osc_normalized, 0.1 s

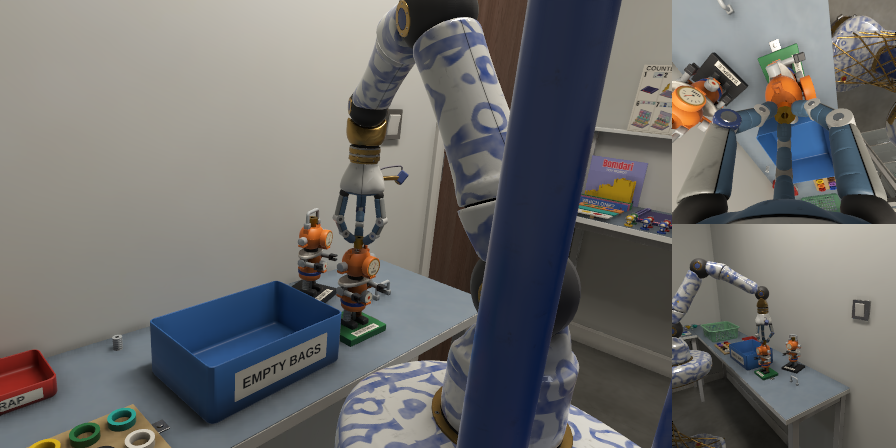R 521 -62 1009, 0 -1 -100, -85 52 0, 19, tips 0 -17 147, 17 9 146, -14 8 145. Base. Camera -282 422 1305, 85 -45 -28, -46 -89 6

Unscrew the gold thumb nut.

[0.000, 0.000, 0.000, 0.000, -0.001, 0.004, 0.94, 0.000, -0.009, 0.006, 0.011, 0.010, 0.009, -0.009, 0.008, 0.007, 0.000, 0.000, 0.000]
